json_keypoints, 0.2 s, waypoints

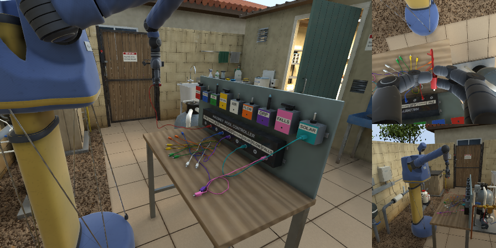R 507 162 374, 1 -1 -100, 14 99 -1, 4, tips 0 -15 157, 15 7 160, -15 15 161. Base. Camera 278 -1074 550, 31 89 -33, 94 -33 2
{"arm": {"points": [506.3, 163.4, 494.5, 505.7, 150.6, 374.6, 509.1, 174.2, 374.4], "thumb": [0.0, -15.0, 157.3], "index": [15.2, 7.3, 160.2], "middle": [-15.2, 15.3, 160.6]}, "base": [0.0, 0.0, 0.000]}

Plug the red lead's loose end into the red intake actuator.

{"arm": {"points": [542.7, 209.0, 479.5, 543.9, 198.8, 359.4, 545.8, 219.2, 359.5], "thumb": [0.0, 3.5, 145.4], "index": [15.2, -9.5, 149.3], "middle": [-15.2, -2.6, 150.5]}}
